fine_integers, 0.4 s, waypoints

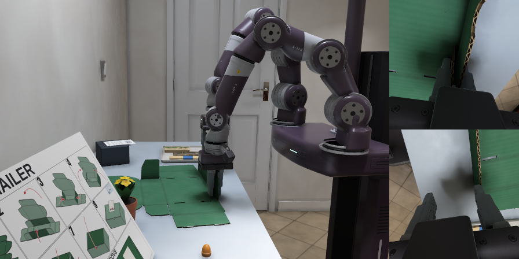R 357 -130 96, 1 0 -100, 100 0 1, 62. L 401 81 22, 1 -1 -100, -100 -1 -1, 13. Base. Camera 639 1087 413, -17 -97 -19, -99 17 1
35685,-13012,9596,22104,22174,125,6158,40134,8129,2164,22346,-22056,213,1312,0,0,0

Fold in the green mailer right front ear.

35052,-14883,2976,22155,22215,-54,6158,39992,8151,1033,22187,-22226,62,0,-11,6,0
